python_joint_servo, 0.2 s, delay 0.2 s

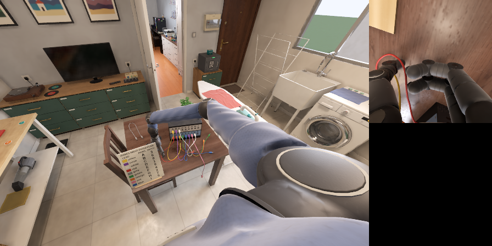R joints 65 29 -94 69 -68 -15 123, 811 -215 768, -3 -2 -100, 99 10 -3, 25, tips 0 -73 175, 15 -25 119, -15 -25 119. Torso joints 917. Base. Camera 128 -51 1738, 61 -39 -69, -54 -84 0
arm.servo_j([1.130, 0.502, -1.649, 1.213, -1.190, -0.259, 2.149])
arm.gripper.move(0.025)
arm.move_thumb(0.000, -0.073, 0.175)
arm.move_index(0.015, -0.025, 0.119)
arm.move_middle(-0.015, -0.025, 0.119)
torso.move(0.917)
base.move(0.000, 0.000, 0.000)

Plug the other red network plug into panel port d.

arm.servo_j([1.143, 0.471, -1.654, 1.163, -1.139, -0.297, 2.089])
arm.gripper.move(0.024)
torso.move(0.919)
base.move(0.000, 0.000, 0.001)
